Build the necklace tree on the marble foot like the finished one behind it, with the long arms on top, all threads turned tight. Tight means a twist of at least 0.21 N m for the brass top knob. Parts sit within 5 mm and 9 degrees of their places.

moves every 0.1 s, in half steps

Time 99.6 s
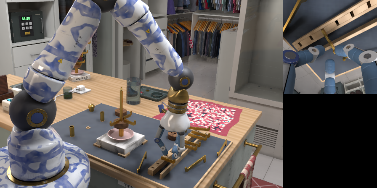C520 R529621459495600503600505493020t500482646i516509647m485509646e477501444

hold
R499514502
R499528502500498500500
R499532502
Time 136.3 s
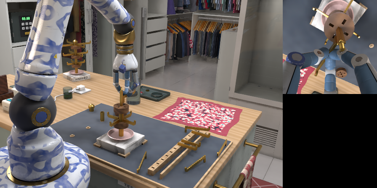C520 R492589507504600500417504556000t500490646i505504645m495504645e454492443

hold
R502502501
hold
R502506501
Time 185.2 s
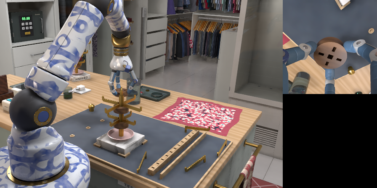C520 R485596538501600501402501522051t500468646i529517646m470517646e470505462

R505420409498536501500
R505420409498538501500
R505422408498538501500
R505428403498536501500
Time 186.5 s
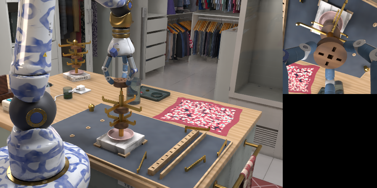C520 R487574499501600500425500567051t500468646i529517646m470517646e444488433

R501502498
R501504498
R501508498
R500508500
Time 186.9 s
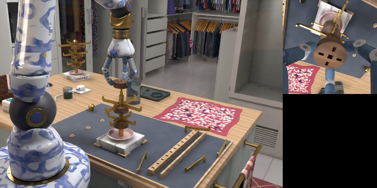C520 R487575498501600500425500567051t500468646i529517646m470517646e444488433

R502508501
R502510501
R500510500
R498508499
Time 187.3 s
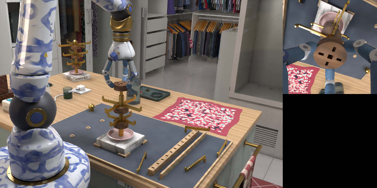C520 R487577498501600500425500567051t500468646i529517646m470517646e445489433

R500508500
R500510500
R500510500
R500508500
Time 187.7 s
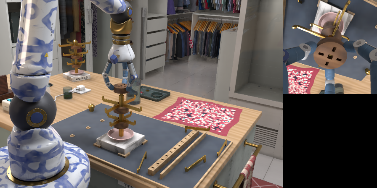C520 R487580498501600500425500567051t500468646i529517646m470517646e446489434

R500508500
R500506500
hold
hold
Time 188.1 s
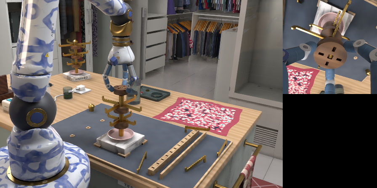C520 R487581498501600500425501567051t500468646i529517646m470517646e446489434

R501510498
R501516498499500502500
R500512500
hold
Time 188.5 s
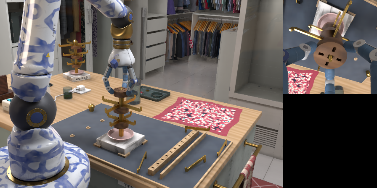C520 R487583498500600500425500567051t500468646i529517646m470517646e448489435

hold
hold
Rt500504499i494497499m506497499
Rt500501500i499500500m500500501
Rt500499500i501500500m499500500
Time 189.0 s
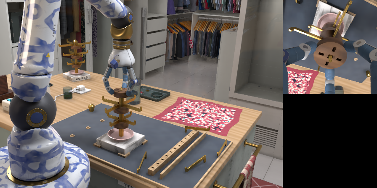C520 R487583498500600500425500567052t500467646i530517647m469518647e448489435

Rt500498500i501501500m499501500
Rt500498500i502501500m499501499
Rt500497500i502501500m498501500
Rt500494500i504502500m496502500
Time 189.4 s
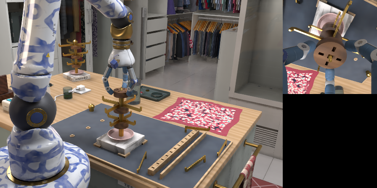C520 R487583498500600500425500567057t500465646i532519647m468519646e448489435

Ri504502500
Rm498501500
hold
hold
hold
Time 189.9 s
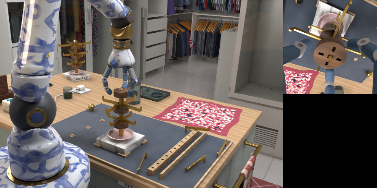C520 R487583498500600500425500567065t500459646i535520647m465520647e448489435

R500474500t500505500i495497500m505497500
R507448498500506500500t500511500i490494500m510494500
R537444495502532499500t500512500i489494500m511494500
R571456494504558499500t500512500i489494500m511494500
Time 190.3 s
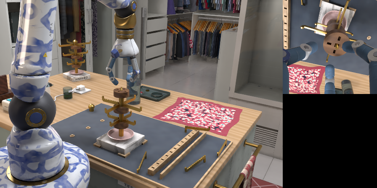C520 R493573498501600501438500578044t500470647i526515647m474515647e446489433

R592484493504576499500t500512500i489494500m511494500
R601514491506586500500t500503499i495497498m505497498
R601536491508588500500t500511496i486491494m514492494
R599552491508588500500t500503500i497498500m503498500
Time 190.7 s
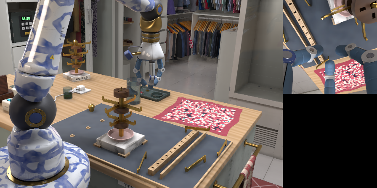C520 R514577496502600505497495600018t500482644i514508644m486508644e457491437

R597560492508590500500t500507498i492495497m508495497e566524516
R597564492510590501500t500497502i504502503m496502503
R597566490510590501500t500502500i497498499m503498499
R597566492510590503500t500508496i489494494m511494494
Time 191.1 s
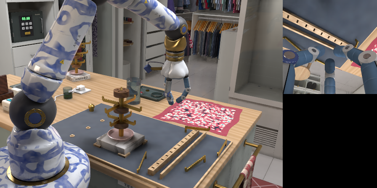C520 R536591494505600508562491578015t500483645i513507645m488507645e472498441

R596566494511588504500t500499501i503502501m497502501
R597566492511588504500i506504503m494504503
R597566492513588504500
R597566492513588506500
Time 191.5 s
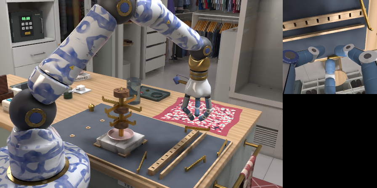C520 R557606492507599512597490522020t500482646i515509646m485509646e486508447

R597566490513588506500
R595566491515588507500
R588560493515582507500
R577554494513570506500
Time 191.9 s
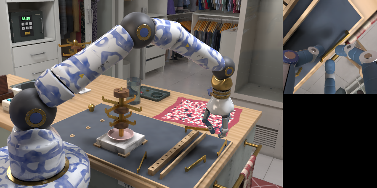C520 R577619490509598516591498459021t500481647i516510646m484509646e500525452

R549546496507546504500
R523536499504522501500
R508520500502508499500
R502506501
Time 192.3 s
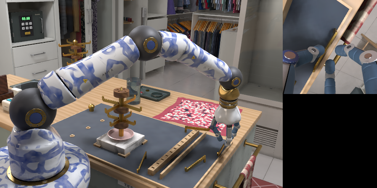C520 R582626490511598516583500445021t500481647i516510646m484509646e505533454

hold
hold
R497510503500498500500
R497522503500496500500
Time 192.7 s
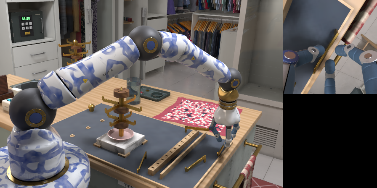C520 R582627490511598517584500446021t500481647i516510646m484509646e505533454

R497526503
R500522500
R500512500
hold
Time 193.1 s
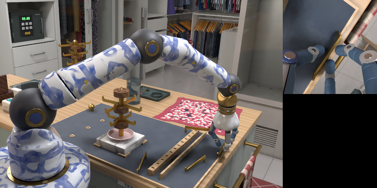C520 R582631491511598517584500446021t500481647i516510646m484509646e506536454

hold
hold
Rt500505500i496498500m503498500
hold
Rt500505500i496497500m504498500
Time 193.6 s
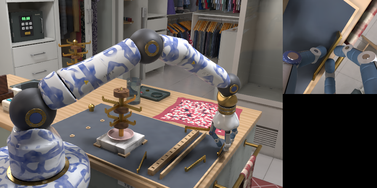C520 R582631491511598517584500446015t500486647i513508647m486508646e506536454

Rt500505500i496497500m504498500
Rt500505500i496497500m504498500
Rt500505500i496497500m504497500
Rt500500499i500500499m504497500
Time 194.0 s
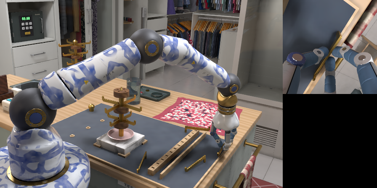C520 R582631491511598517584500446007t500489647i510506647m490507647e506536454

Rm504497500
Rt500499499i501500499m505496499
Rt500501500
Rt500510496i489494495m511493493
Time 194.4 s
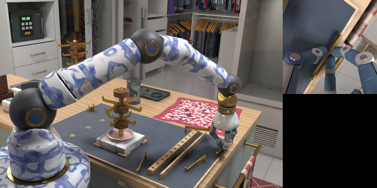C520 R582631491511598517584500446006t500487647i511506646m494504647e506536454

Rt500519490i479488486m519488485
Rt500524485i474485480m525484478
hold
Ri476485481
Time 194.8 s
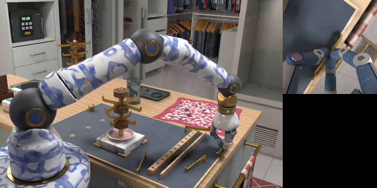C520 R582631491511598517584500446000t500490646i506505644m496504646e506536454

Rm525484478
hold
hold
R500476500
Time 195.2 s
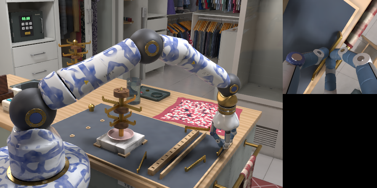C520 R582631491511598517584500446000t500490646i506504644m496504646e506536454

R496452501500498500500
R475434501496488499500
R452428500492474498500
R426426502490460497500
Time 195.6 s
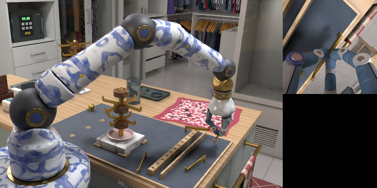C520 R574616491510598515591497459000t500490646i506504644m496504646e500525453

R409428504488450498500
R403430504488446498500
R401430503487446500500
R401430503487446500500
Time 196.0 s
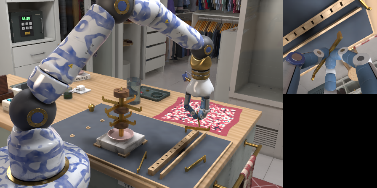C520 R553601491507599510600493498000t500490646i506504644m496504646e485508450

R403430504487444500500
R401430503489444503500
R401430501488446505500
R401432503488446505500
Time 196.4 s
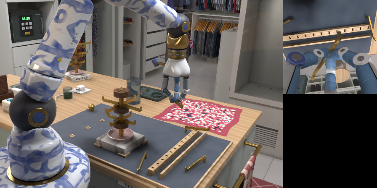C520 R532586491504600504592495538000t500490646i506504644m496504646e469497445

R401432503490444505500
R399436502490444505500
R396444504489444507500
R401462503491448508500
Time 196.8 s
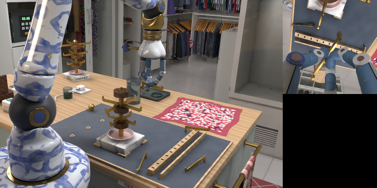C520 R510573492500600498569501573000t500490646i506504644m496504646e455491438

R411480502494456506500
R439502502496472505500
R468516503497486503500
R489516501497494503500
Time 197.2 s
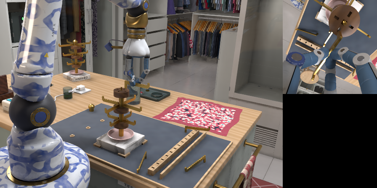C520 R498574492498600495554505584000t500490646i506504644m496504646e449489436

R498506501499498502500
R500500500
hold
hold
R498502499502500499500
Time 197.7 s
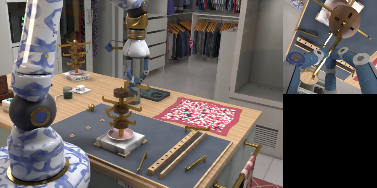C520 R498575492498600495554505584000t500490646i506504644m496504646e449489436

R498504501504500499500
R498506501
R500510500
R500510500
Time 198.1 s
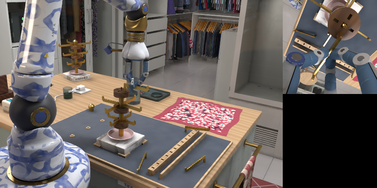C520 R498576492498600497554504584000t500490646i506504644m496504646e449489435

R500510500
R500510500501500498500
R500512500
R500510500
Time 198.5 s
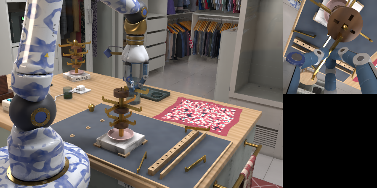C520 R498579492499600497554503584000t500490646i506504644m496504646e449489436

R500508500
R500508500
R500506500
hold
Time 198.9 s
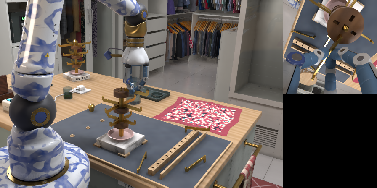C520 R498580492499600497554503584000t500490646i506504644m496504646e449490436

hold
R500500500t500518489i481488485m521487483
Rt500507496i492495495m508495494
Rt500499500i501500500m499500500
Rt500499500i501501500m499500500
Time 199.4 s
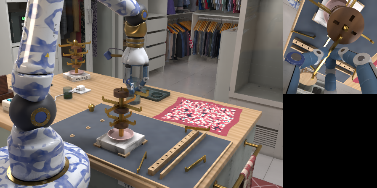C520 R498581492499600497554503584002t500489646i507505645m495505646e449490436

Rt500499500i501501500m499501500
Rt500499499i501501499m499501499
Rt500496500i504502500m495503500
Rt500492500i506503501m492504500
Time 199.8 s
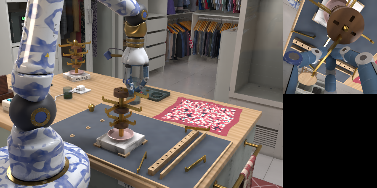C520 R498581492499600497554503584007t500486646i509507645m492506646e449490436

Rt500494500i507503502m492503501
Rt500498500
Rm497501501
hold
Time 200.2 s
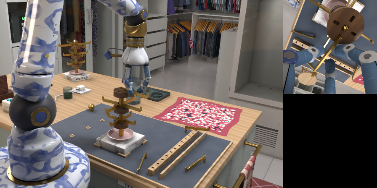C520 R498581492499600497554503584021t500481646i515509646m485509647e449490436

R500496500i501500500
R501478498m499500500
R508460494500504500500i501500500
R536460480502522499500
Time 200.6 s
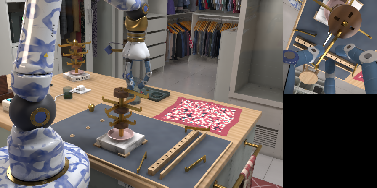C520 R500575491499600498557503582021t500481646i516509646m484509647e448489435

R568470462503544497500
R590488452506560495500
R600508447506570494500
R598532446509578492500
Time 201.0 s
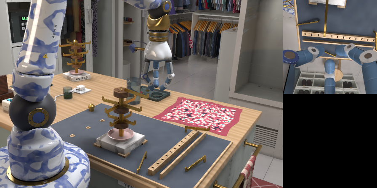C520 R519574481502600502588497547022t500481646i516509646m484509647e453490435

R591552450511580493500
R578572457510578495500
R567588464509576497500e552518508
R559598470512574495500
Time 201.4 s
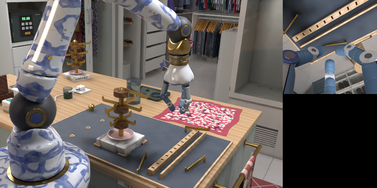C520 R536591472507600506599493489022t500481646i516509646m484509647e463493437

R553602470514572496500
R552604472515570498500
R552602472515570498500
R548594473513564500500
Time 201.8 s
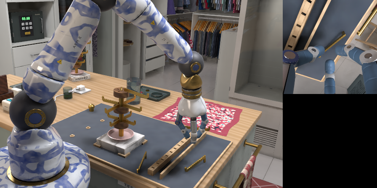C520 R548613465513599511579496439022t500481646i516509646m484509647e477500440

R539584476513556500500
R526564485509536499500
R512544493504516499500
R502524501502506499500
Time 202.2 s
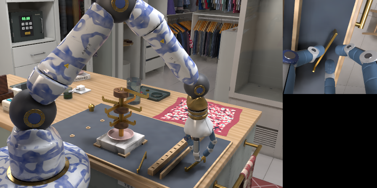C520 R553625463515598513563500423022t500481646i516509646m484509647e486507442

hold
R500500500
hold
hold
R498510501
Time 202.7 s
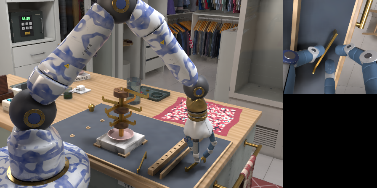C520 R553626463515598513563500422022t500481646i516509646m484509647e487507442

R496520501500498500500
R498524501
R499522502
R500514500
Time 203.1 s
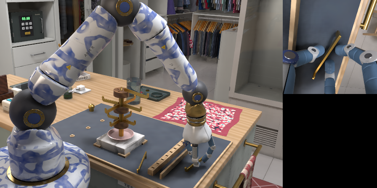C520 R553631463515598513564500423022t500481646i516509646m484509647e489509442

hold
hold
hold
Rt500505500i496498500m505497500
hold
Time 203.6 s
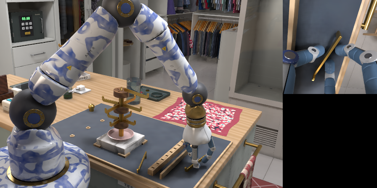C520 R553631463515598513564500423020t500482646i516509646m484509647e490510442

Rt500505500i496498500m505497500
Rt500505500i496497500m505497500
Rt500505500i496497500m505497500
Rt500505500i496497500m505497499
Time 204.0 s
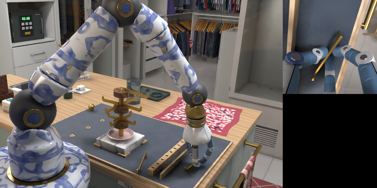C520 R553631463515598513564500423008t500488647i511506647m490506648e490510442

Rt500499500i495497500m501500499
Ri495497499
Ri494496499
Rt500507497i494496496m506496497
